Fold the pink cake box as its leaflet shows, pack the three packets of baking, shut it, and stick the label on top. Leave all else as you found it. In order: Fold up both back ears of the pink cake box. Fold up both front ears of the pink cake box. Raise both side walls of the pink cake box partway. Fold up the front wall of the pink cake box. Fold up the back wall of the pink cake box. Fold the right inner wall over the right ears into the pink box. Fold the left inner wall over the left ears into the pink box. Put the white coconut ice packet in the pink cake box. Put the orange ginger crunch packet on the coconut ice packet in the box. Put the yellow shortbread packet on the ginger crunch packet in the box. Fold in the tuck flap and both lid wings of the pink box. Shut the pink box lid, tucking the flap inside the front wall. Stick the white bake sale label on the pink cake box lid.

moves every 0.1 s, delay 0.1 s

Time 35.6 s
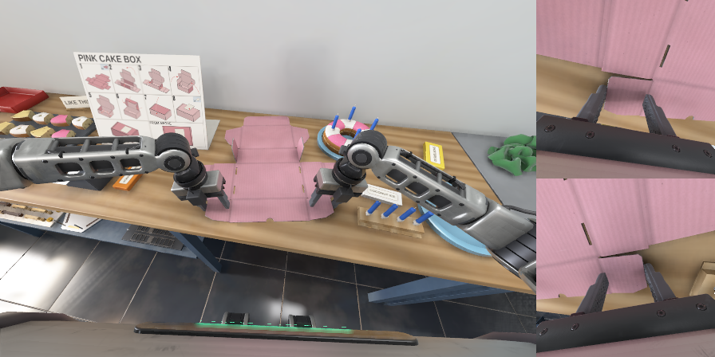C552 R542613314482598500598518502056e606569268 L466614312518598500598482503057e394541283 E502552

R480481499500499511500 L520480500501501489500
R473483498499499511500 L527482500500501489500
R473485499499500508500 L527485500500500492500
R473488499500500506495 L528488500500500494495
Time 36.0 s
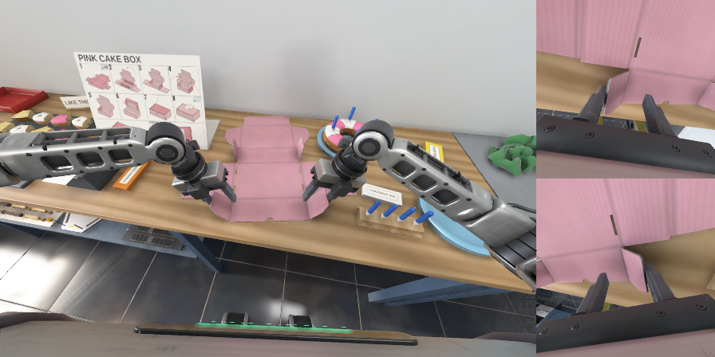C552 R534605314469595499595531503055e605569268 L474606313531595501595469502055e393540282 E502552

R473492499500500505500 L527492500500500495500
R475499500500500506489 L525499501500500494494
R477507500500500508500 L523507501500500492500
R481514500500500510500 L519513500501500490500
